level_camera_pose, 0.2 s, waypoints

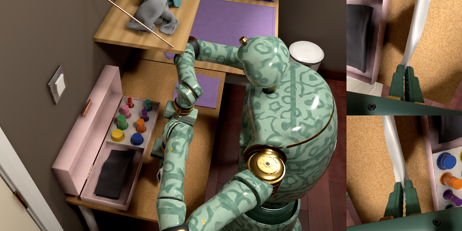R 20 970 749, -22 97 -3, -96 -21 20, 6. L -15 970 600, -20 97 12, 95 22 -21, 4. Base. Camera 1113, 1 76 65, 100 -2 0
R505743437478597497404479520006 L496743400480597512595522479004 B500500500

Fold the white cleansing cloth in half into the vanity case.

R490743430470595499406471520007 L481743393472595513593530480001
